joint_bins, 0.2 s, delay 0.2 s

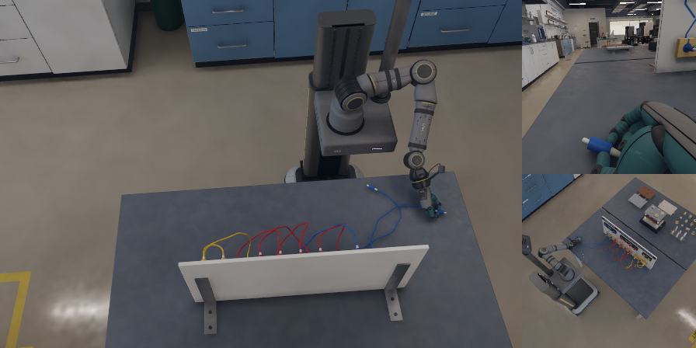R joints -101 74 -60 123 -7 -29 140, 457 292 0, 33 65 -68, 89 -45 1, 3, tips 15 27 90, 16 47 91, 5 37 59. Torso joints 570. Base. Camera 1249 -345 1574, -54 0 -84, 5 100 -3

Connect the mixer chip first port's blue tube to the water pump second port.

126 110 120 134 115 133 124 0 128 128 128 128 128 128 128 128 127 128 128 128 128
